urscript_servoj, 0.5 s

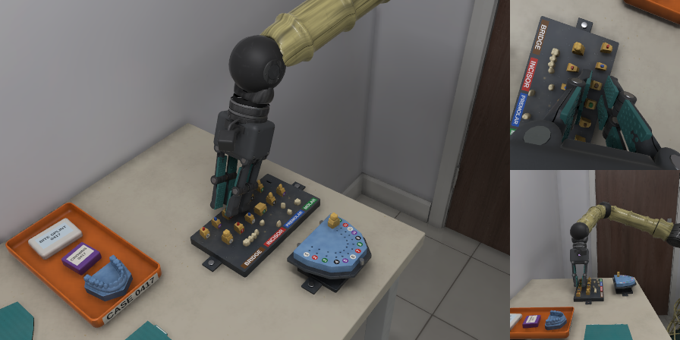R joints 127 55 49 104 -66 -54 -15, 781 -290 45, 24 30 -92, 79 -61 1, 21. Torso joints 441. Base. Camera 687 355 635, 6 -77 -63, -100 -3 -6
servoj([2.2165, 0.9541, 0.8472, 1.8149, -1.1601, -0.9470, -0.2661])
rq_move(208)
set_torso([0.441])
set_base([0.000, 0.000, 0.0000])

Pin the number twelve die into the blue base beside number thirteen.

servoj([2.2160, 0.9537, 0.8477, 1.8126, -1.1579, -0.9476, -0.2684])
rq_move(237)
set_base([0.000, 0.000, -0.0001])
